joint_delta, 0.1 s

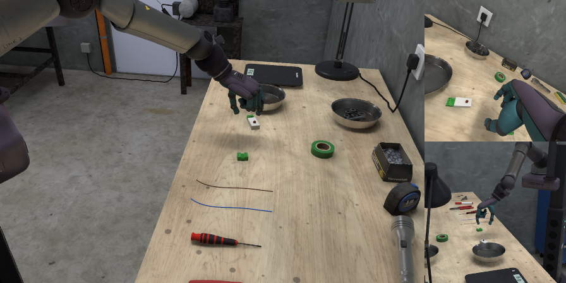R joints -88 71 11 50 -62 42 94, 104 750 991, -2 16 -99, 77 63 8, 29, tips 15 16 125, 15 77 126, 6 43 74, -10 40 66, -22 39 59. Torso joints 829. Camera 814 107 1526, -67 49 -56, 59 81 1

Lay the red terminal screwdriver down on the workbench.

R513583564378505439293499t500500500i500500500m500500500r500500500l500500499
